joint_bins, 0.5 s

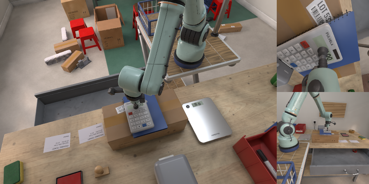R joints 51 26 6 116 -7 40 -118, 539 -456 304, -4 0 -100, -98 20 4, 0. Camera 913 -503 926, -58 10 -81, 26 96 -7

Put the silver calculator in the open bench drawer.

130 119 129 127 130 138 125 0
